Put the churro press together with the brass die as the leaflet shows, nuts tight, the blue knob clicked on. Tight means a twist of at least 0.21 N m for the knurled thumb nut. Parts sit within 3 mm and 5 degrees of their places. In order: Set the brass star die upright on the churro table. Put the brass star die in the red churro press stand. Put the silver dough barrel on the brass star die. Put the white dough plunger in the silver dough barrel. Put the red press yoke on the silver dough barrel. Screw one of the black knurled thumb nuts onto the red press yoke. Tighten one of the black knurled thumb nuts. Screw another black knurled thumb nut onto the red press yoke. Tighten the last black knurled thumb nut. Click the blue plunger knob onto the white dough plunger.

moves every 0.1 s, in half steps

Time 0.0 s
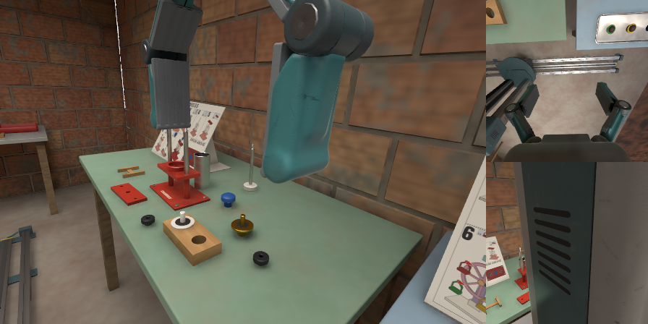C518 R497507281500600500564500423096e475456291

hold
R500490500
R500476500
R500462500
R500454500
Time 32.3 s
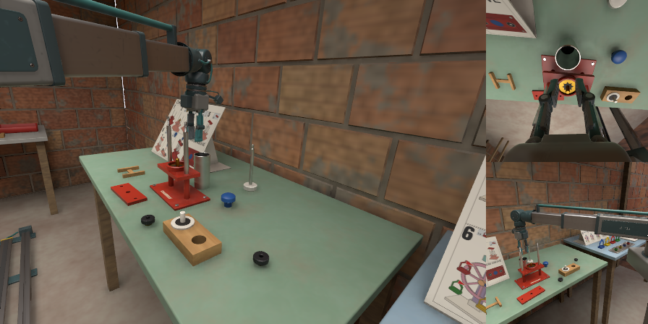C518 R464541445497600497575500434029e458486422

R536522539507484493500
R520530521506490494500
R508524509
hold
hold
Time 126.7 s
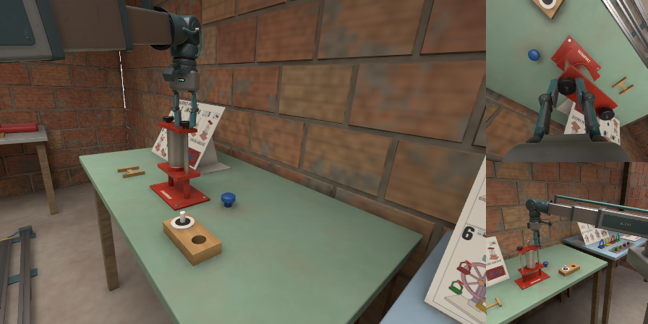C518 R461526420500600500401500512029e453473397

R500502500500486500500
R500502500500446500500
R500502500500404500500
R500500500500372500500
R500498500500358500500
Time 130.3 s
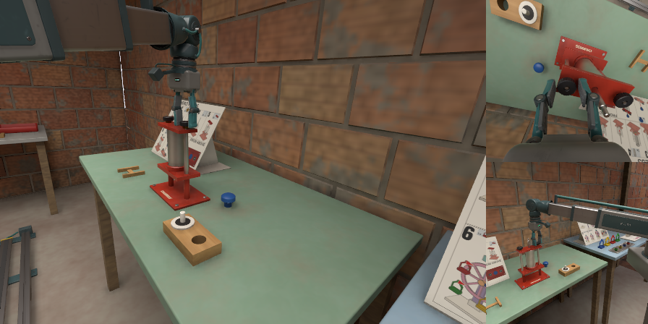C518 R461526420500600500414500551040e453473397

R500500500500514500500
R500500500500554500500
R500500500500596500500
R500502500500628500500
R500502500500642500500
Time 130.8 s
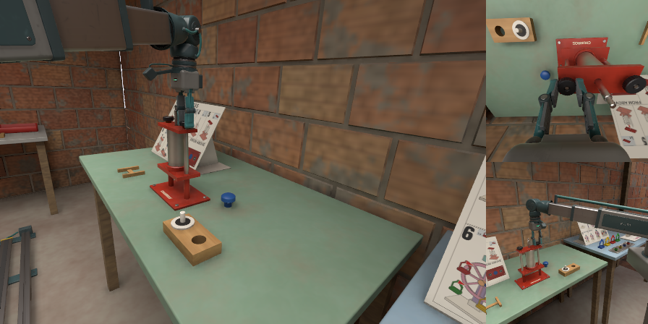C518 R461526420500600500442500582030e453473397

R500502500500646500500
R500502500500648500500
R500502500500650500500
R500502500500650500500
R500502500500650500500
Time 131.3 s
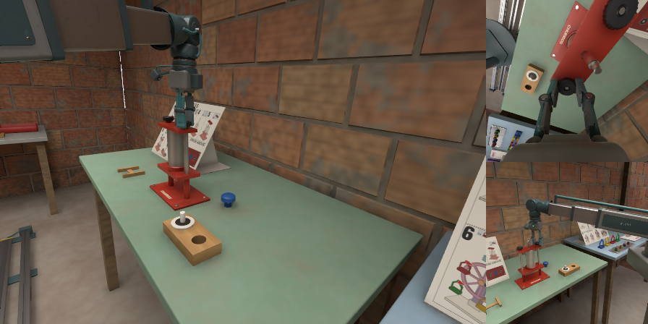C518 R461526420500600500540500591029e453473397

R499502498500650500500
R499502498500650500500
R499502498500650500500
R499502498500650500500
R499502498500650500500
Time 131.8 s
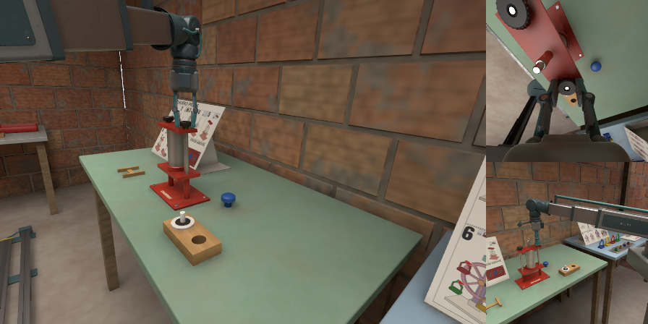C518 R461526420500600500599500511029e453473397

R499502498500650500500
R499502498500648500500
R499502498500648500500
R499502498500650500500
R499502498500650500500
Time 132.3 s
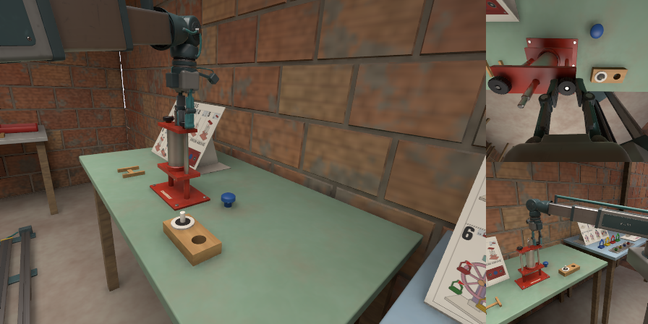C518 R461526420500600500560500420029e453473397

R499502498500650500500
R499502498500650500500
R497502499500650500500
R498502501500650500500
R500502500500650500500
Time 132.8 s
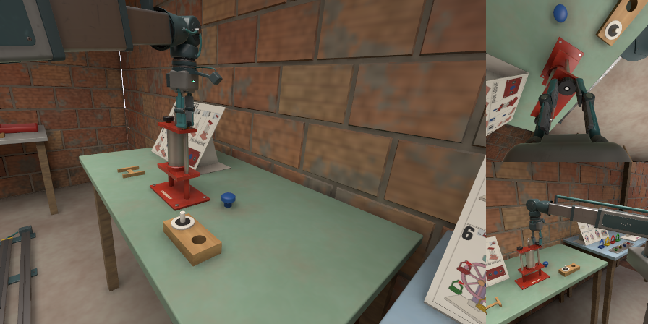C518 R461526420500600500461500408029e453473397

R500502500500650500500
R500502500500650500500
R500502500500648500500
R500502500500642500500
R500502500500604500500
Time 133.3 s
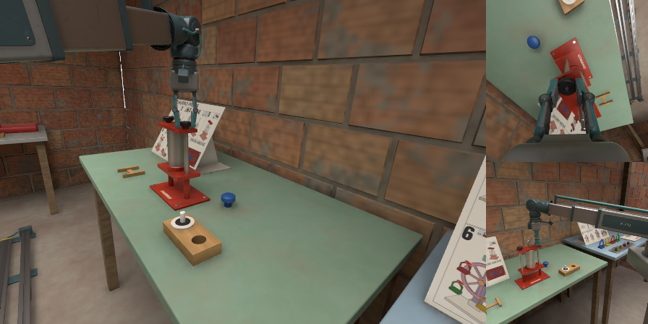C518 R461526420500600500401500486029e453473397

hold
hold
hold
hold
hold
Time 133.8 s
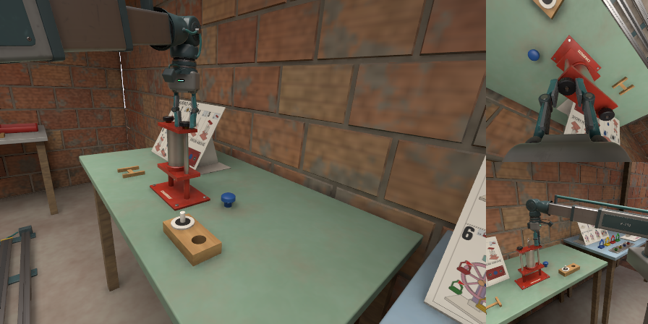C518 R461526420500600500401500512029e453473397

R500502500500496500511
R500502500500486500500
R500502500500450500500
R500500500500412500500
R500498500500384500500
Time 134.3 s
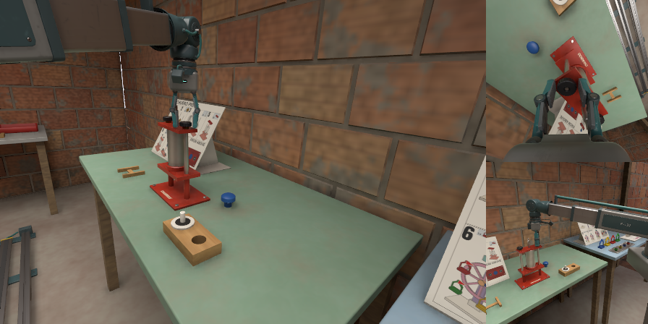C518 R461526420500600500402500482040e453473397

R500500500500372500500
R500500500500368500500
R500500500500366500500
R500500500500364500500
R499500498500364500500
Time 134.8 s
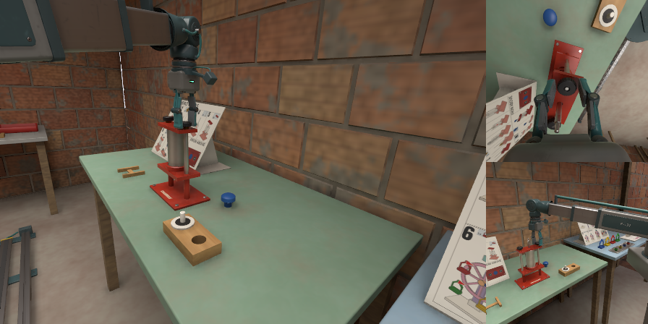C518 R461526420500600500455500411040e453473397

R499500498500364500500
R499500498500366500500
R500500500500366500500
R500500500500366500500
R500500500500364500500
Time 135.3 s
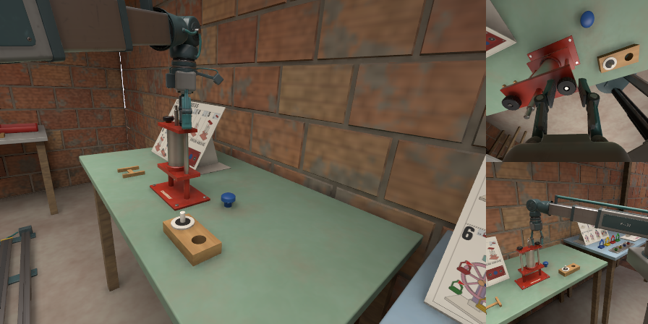C518 R461526420500600500546500411040e453473397

R500500500500364500500
R500500500500364500500
R500500500500366500500
R500500500500366500500
R500500500500372500500
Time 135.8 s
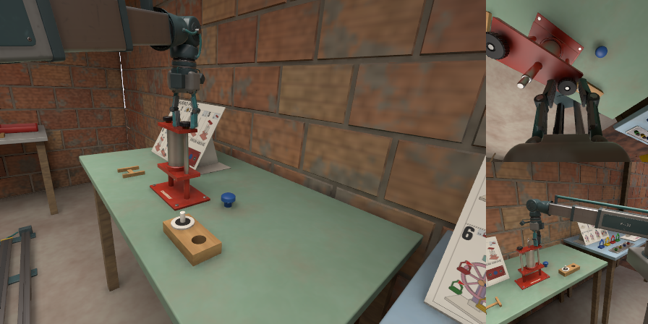C518 R461526420500600500599500485040e453473397

R500500500500406500500
hold
hold
hold
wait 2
R500500500500504500460
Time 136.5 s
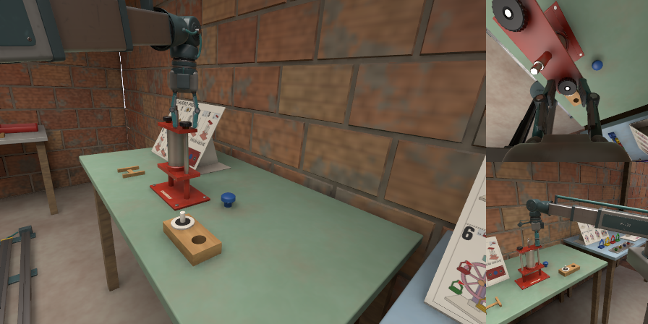C518 R461526420500600500599500516040e453473397

R500500500500512500500
R500500500500546500500
R500500500500584500500
R500500500500612500500
R500500500500624500500
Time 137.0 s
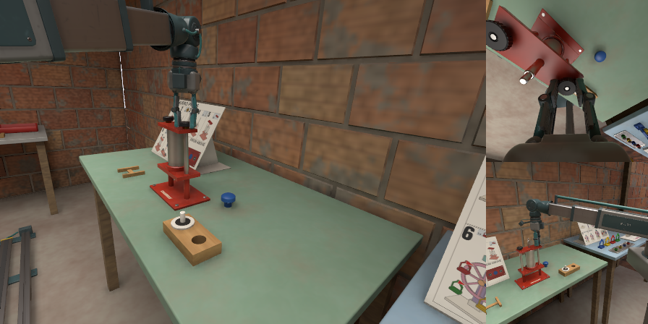C518 R461526420500600500598500480030e453473397

R500500500500628500500
R500500500500630500500
R500500500500632500500
R500500500500632500500
R500500500500630500500
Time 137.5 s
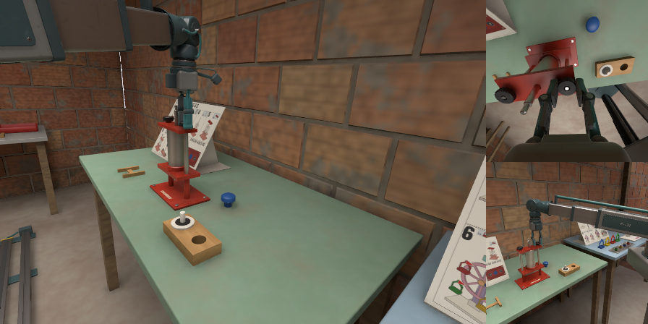C518 R461526420500600500545500411030e453473397

R500500500500630500500
R500500500500630500500
R500500500500628500500
R500500500500616500500
R500500500500602500500
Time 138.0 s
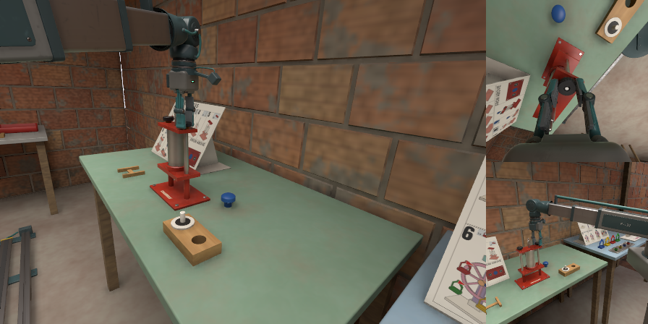C518 R461526420500600500466500406030e453473397

R500500500500590500500
R500500500500580500500
R500500500500558500500
R500500500500534500500
hold
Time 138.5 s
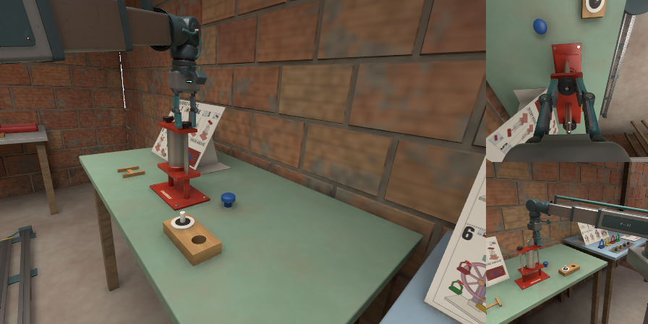C518 R461526421500600500421500438029e453473397

hold
hold
hold
R500500500500532500500
R500500500500556500500
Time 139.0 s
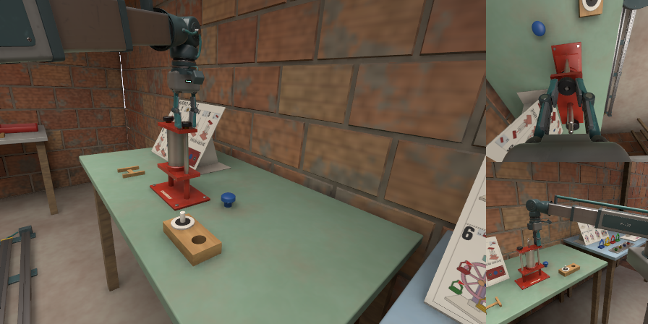C518 R461526421500600500416500446029e453473397

R500500500500556500500
hold
hold
hold
hold
hold
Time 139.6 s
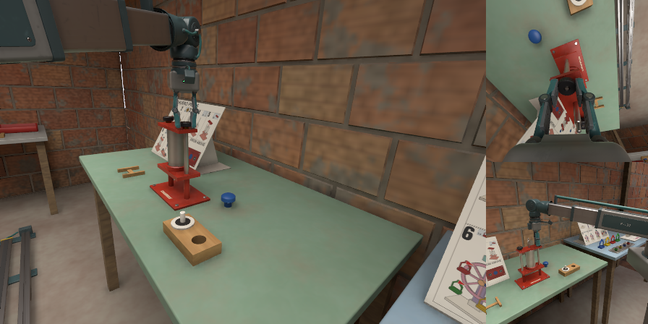C518 R461526421500600500408500462029e453473397

R499500498500504500536
hold
hold
hold
hold
hold
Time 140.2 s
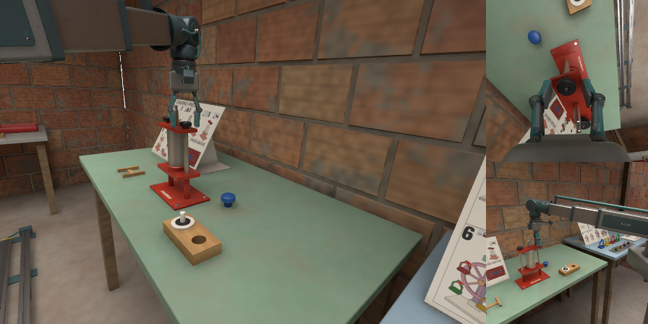C518 R461526420500600500407500463053e453473397

hold
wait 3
R500492500
R500480500
R500456500
R500428500
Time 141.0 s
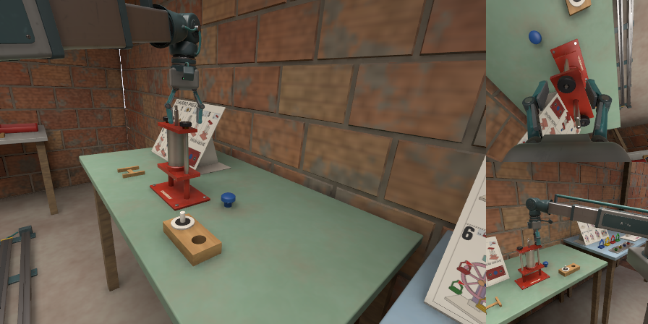C518 R461524420500600500407500463066e453471397

R504414500
R513422499
R532458494
R553506491
R573550488500502500500
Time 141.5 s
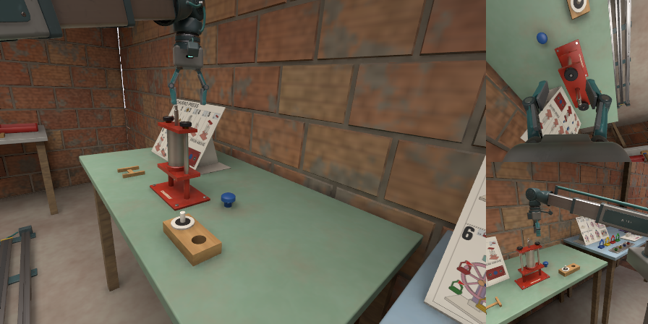C518 R465512420500600500407500463066e457461397

R583580486
R588598486
R588604486
R583610486
R576614486
